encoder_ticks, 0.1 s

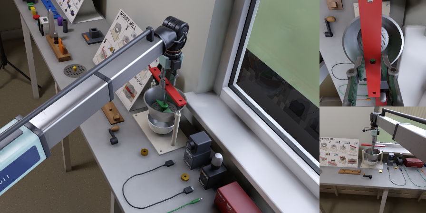R joints 65 98 220 220 0 -98 -66, 422 -810 249, 0 0 -100, 2 -100 0, 31. Torso joints 662. Camera -517 -208 1089, 64 -40 -65, -45 -89 9
2792,3162,220,220,2050,933,1292,31,662

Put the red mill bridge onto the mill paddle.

2791,3159,219,219,2045,938,1287,1,662
